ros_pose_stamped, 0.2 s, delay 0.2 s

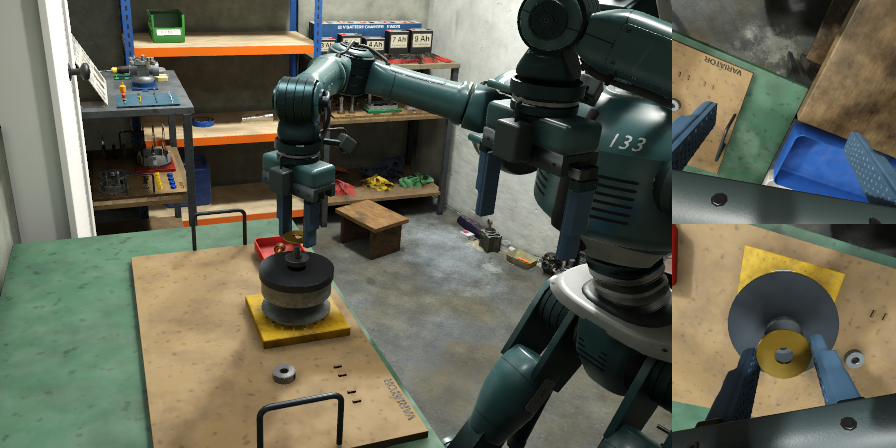R 482 -211 170, 0 0 -100, -31 95 0, 44. L 402 166 325, 1 0 -100, 0 100 0, 110. Base. Camera 884 618 599, -45 -79 -41, -88 48 4
right_pose: {position: {x: 0.4820, y: -0.2109, z: 0.1700}, orientation: {x: 0.156, y: -0.988, z: 0.001, w: 0.001}}
right_gripper: {position: 0.0438}
left_pose: {position: {x: 0.4016, y: 0.1657, z: 0.3247}, orientation: {x: -0.001, y: 1.000, z: 0.002, w: 0.004}}
left_gripper: {position: 0.1100}
base: {forward: 0.0000, left: 0.0000, turn_left: 0.000}

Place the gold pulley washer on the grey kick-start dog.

right_pose: {position: {x: 0.4819, y: -0.2108, z: 0.1408}, orientation: {x: 0.156, y: -0.988, z: 0.001, w: 0.001}}
right_gripper: {position: 0.0338}
left_pose: {position: {x: 0.4019, y: 0.1656, z: 0.3247}, orientation: {x: -0.001, y: 1.000, z: 0.002, w: 0.004}}
base: {forward: 0.0000, left: -0.0002, turn_left: 0.000}
